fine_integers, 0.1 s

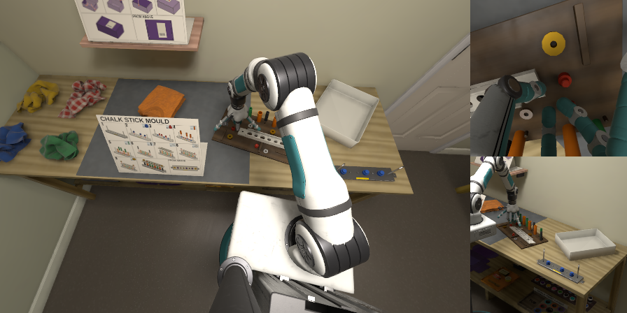R 580 310 66, -1 -1 -100, 98 21 -1, 21, tips 0 -19 147, 113 -36 129, 11 15 147, -11 15 147, -109 -35 133. Base. Head 12 64. Camera 4 202 894, 43 9 -90, 21 -98 0
57976,30954,6554,-19745,-24434,166,2116,0,-1897,14662,11299,-3644,12892,1067,1487,14676,-1058,1515,14663,-10906,-3548,13262,0,0,0,2083,11182

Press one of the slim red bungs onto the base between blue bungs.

58286,33143,5574,-19724,-24432,60,2180,0,-1927,14671,11257,-3612,12917,1089,1512,14691,-1082,1582,14724,-11308,-3694,12862,0,3,0,2069,11178
